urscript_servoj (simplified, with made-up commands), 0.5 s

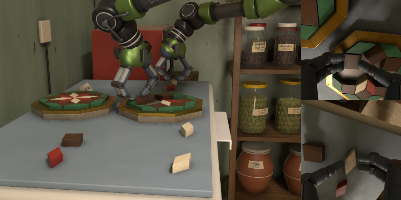R joints 26 0 83 34 -58 120, 480 -359 25, 0 0 -100, -93 -36 0, 23, tips 0 -20 129, 12 20 131, -12 19 131. L joints -19 31 42 35 -92 59, 546 -3 45, 0 0 -100, -70 -71 0, 24, tips 0 22 129, 12 -20 131, -12 -20 131. Torso joints 816. Base. Camera 373 928 273, 14 -96 -24, -99 -14 -2
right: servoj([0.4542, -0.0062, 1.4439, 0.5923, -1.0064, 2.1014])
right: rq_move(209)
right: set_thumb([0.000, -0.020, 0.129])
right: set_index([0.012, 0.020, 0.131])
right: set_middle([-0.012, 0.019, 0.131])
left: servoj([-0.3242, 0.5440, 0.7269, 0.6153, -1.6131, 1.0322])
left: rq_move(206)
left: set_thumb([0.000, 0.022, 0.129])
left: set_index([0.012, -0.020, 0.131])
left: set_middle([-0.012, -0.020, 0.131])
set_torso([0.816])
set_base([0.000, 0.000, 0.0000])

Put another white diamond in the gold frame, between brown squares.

right: rq_move(234)
right: set_thumb([0.000, -0.014, 0.130])
right: set_index([0.012, 0.012, 0.131])
right: set_middle([-0.012, 0.012, 0.131])
left: servoj([-0.3243, 0.5371, 0.7572, 0.6158, -1.6310, 1.0461])
left: rq_move(198)
left: set_thumb([0.000, 0.024, 0.129])
left: set_index([0.012, -0.023, 0.131])
left: set_middle([-0.012, -0.023, 0.131])
set_base([0.000, 0.000, -0.0003])
